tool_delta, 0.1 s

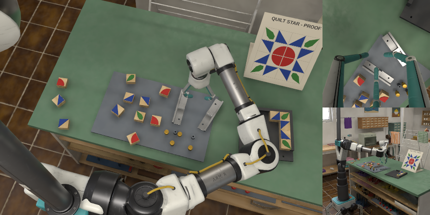R 157 1250 623, 10 99 10, -17 11 -98, 55, tips 0 -34 200, 29 17 200, -29 17 199. Base. Camera 1333, 0 91 41, 100 0 0

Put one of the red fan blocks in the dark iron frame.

R425493494494495483501t500500500i500500500m500500500
